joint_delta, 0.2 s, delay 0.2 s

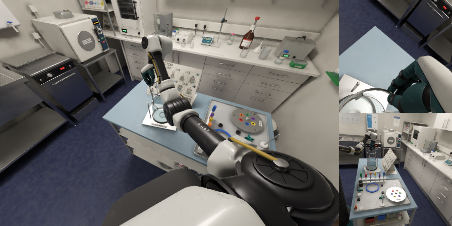R joints 61 1 67 24 -109 -33, 619 -174 283, -15 -6 -99, 68 71 -15, 0, tips 14 41 124, 20 53 125, 3 53 125, -12 46 120, -28 50 109. Torso joints 449. Base. Head -25 50. Camera 64 -36 688, 58 -27 -77, -42 -91 0

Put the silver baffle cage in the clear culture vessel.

R509505483516498499501t501525488i499486494m501494497r500498499l500501500 E501500
